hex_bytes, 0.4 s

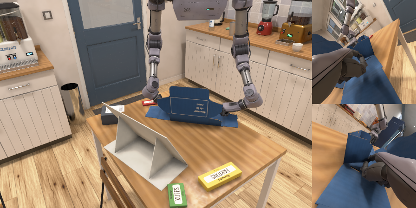R 78 817 1230, 24 97 -7, 91 -25 -34, 0, tips 33 78 94, 27 111 121, 5 40 64, -11 37 59, -27 36 54. L 381 801 1167, -33 94 8, 91 35 -24, 0, tips 33 -78 94, 26 -109 121, 5 -41 64, -11 -38 59, -27 -36 55. Base. Camera 810, -2 51 86, 100 4 0

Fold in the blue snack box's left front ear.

800800800800800800FFF8008008008008008008008008008008008008008008008EB5DA904800800800FFF800800800800800800800800800800800800800800800800800800
